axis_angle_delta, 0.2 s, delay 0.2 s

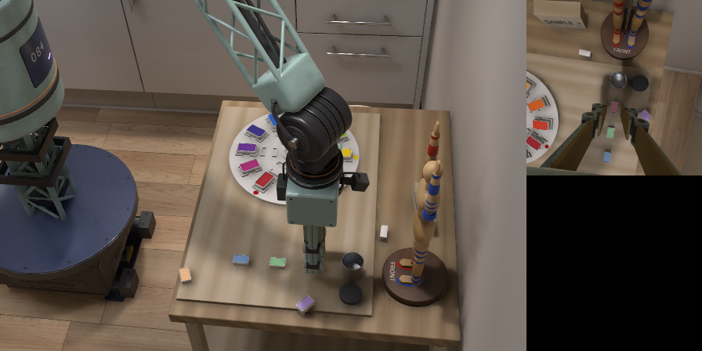R 826 -469 55, -1 1 -100, 0 -100 -1, 33. Camera 903 -1215 1129, -14 65 -75, 99 14 -6

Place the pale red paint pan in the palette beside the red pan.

position: -0.1 0.0 -0.3; rotation: -0.66 -0.74 0.13 0.5
